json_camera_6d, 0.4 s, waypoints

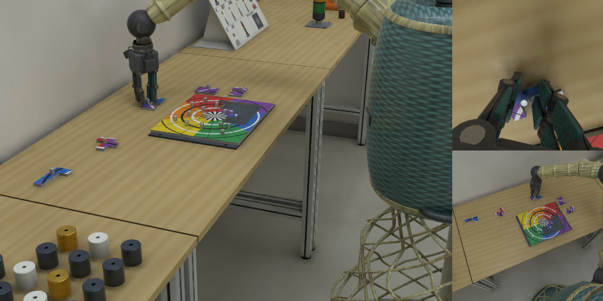R -255 -174 2059, 1 91 42, 86 -22 47, 27. Base. Camera 747, -1 -90 -43
{"arm": {"position": [-0.255, -0.174, 2.059], "rotation": [-0.515, -0.357, 0.779, 0.857, -0.221, 0.465], "gripper": 0.027}, "base": [0.000, 0.000, 0.000]}

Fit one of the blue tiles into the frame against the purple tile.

{"arm": {"position": [-0.255, -0.174, 2.059], "rotation": [-0.515, -0.357, 0.779, 0.857, -0.221, 0.465], "gripper": 0.007}, "base": [0.000, 0.000, 0.000]}
